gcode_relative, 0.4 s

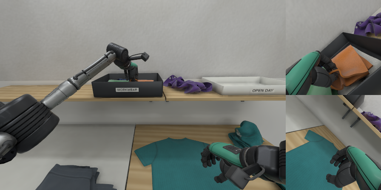R 448 -163 985, 15 6 -99, 92 36 16, 30, tips 15 24 125, 21 69 125, 4 69 126, -13 70 121, -28 72 109. L 757 145 1202, 33 -2 -94, -94 7 -33, 0, tips 16 -43 123, 22 -57 126, 4 -55 125, -13 -50 122, -28 -52 109. Base. Head 8 12. Camera 151 13 1339, 94 14 -33, 14 -99 -2

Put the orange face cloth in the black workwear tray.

T1 G91 G1 X0.0 Y0.0 Z0.0 A0.0 B0.0 C0.0 S30.2
T2 G91 G1 X2.7 Y-0.9 Z-0.2 A0.0 B0.0 C0.0 S8.4
T2 M100 (thumb) -2.2 24.1 8.5
T2 M100 (index) 0.3 -13.6 4.5
T2 M100 (middle) 0.1 -9.6 2.2
T2 M100 (ring) 0.0 -7.6 0.0
T2 M100 (little) 0.0 -6.6 0.0
